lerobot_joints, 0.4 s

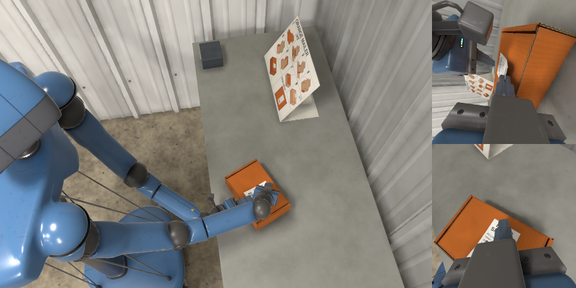R joints -5 34 52 39 -61 -63, 714 -35 895, 39 59 -71, 83 -55 0, 0. L joints -45 23 50 -79 -59 9, 616 -61 877, 91 27 -31, -29 -8 -95, 0. Torso joints 725. Base. Camera 439 -582 2404, 6 47 -88, 97 -25 -6
{"right_j1.pos": -5.2, "right_j2.pos": 34.4, "right_j3.pos": 51.9, "right_j4.pos": 38.8, "right_j5.pos": -61.0, "right_j6.pos": -62.6, "right_grip.pos": 0, "left_j1.pos": -45.3, "left_j2.pos": 23.4, "left_j3.pos": 50.1, "left_j4.pos": -78.8, "left_j5.pos": -58.7, "left_j6.pos": 8.7, "left_grip.pos": 0, "t1.pos": 725.2, "forward.pos": 0.0, "left.pos": 0.0, "turn_left.pos": 0.0}

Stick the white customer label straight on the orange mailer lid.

{"right_j1.pos": -5.3, "right_j2.pos": 35.6, "right_j3.pos": 46.2, "right_j4.pos": 40.5, "right_j5.pos": -57.4, "right_j6.pos": -65.9, "right_grip.pos": 0, "left_j1.pos": -45.3, "left_j2.pos": 23.5, "left_j3.pos": 50.0, "left_j4.pos": -78.8, "left_j5.pos": -58.8, "left_j6.pos": 8.7, "left_grip.pos": 0, "t1.pos": 725.2, "forward.pos": 0.0, "left.pos": 0.0, "turn_left.pos": 0.0}
